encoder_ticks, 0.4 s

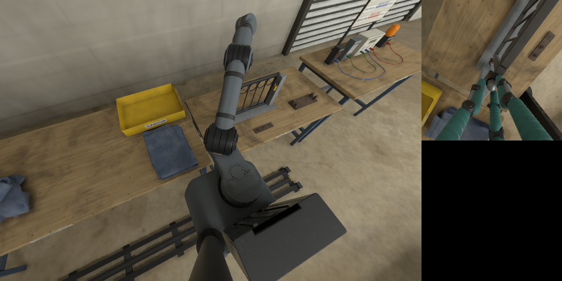R joints -1 39 53 44 -31 100 124, 600 -297 348, 0 0 -100, -23 -97 0, 26. Torso joints 873. Base. Camera 0 141 929, 45 -20 -87, -41 -91 0
2037,2494,2649,2546,1699,3188,3463,26,873,0,0,2048

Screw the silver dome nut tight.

2042,2487,2645,2543,1695,3197,3464,34,873,0,0,2048
